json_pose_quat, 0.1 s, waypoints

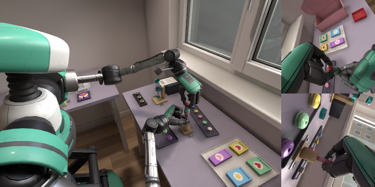R 620 -43 79, 89 -31 -34, 33 94 1, 0, tips 16 35 124, 17 55 125, 6 45 63, -10 43 56, -22 42 51. L 618 -44 171, 0 0 -100, -31 95 0, 5, tips 12 -31 124, 19 -58 125, 6 -44 77, -9 -40 68, -21 -39 61. Base. Camera 289 -452 603, 24 78 -57, 93 -36 -11
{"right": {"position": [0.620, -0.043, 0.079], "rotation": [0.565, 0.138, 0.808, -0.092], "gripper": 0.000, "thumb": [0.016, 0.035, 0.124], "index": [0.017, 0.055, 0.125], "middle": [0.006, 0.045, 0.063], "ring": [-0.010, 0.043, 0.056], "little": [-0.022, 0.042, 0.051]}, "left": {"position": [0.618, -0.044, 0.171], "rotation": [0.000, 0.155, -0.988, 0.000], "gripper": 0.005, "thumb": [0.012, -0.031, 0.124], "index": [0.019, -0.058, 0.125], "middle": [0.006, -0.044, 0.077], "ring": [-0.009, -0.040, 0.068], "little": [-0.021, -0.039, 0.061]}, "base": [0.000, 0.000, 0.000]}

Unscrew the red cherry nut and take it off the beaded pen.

{"right": {"position": [0.618, -0.042, 0.079], "rotation": [0.561, 0.140, 0.810, -0.094], "thumb": [0.017, 0.051, 0.119], "index": [0.019, 0.040, 0.119], "middle": [0.006, 0.045, 0.062], "ring": [-0.010, 0.044, 0.055], "little": [-0.021, 0.041, 0.052]}, "left": {"position": [0.618, -0.044, 0.170], "rotation": [0.000, 0.156, -0.988, 0.000], "gripper": 0.004, "thumb": [0.016, -0.030, 0.124], "index": [0.016, -0.059, 0.125], "middle": [0.006, -0.045, 0.076], "ring": [-0.009, -0.040, 0.067], "little": [-0.020, -0.039, 0.060]}, "base": [0.000, 0.001, 0.001]}
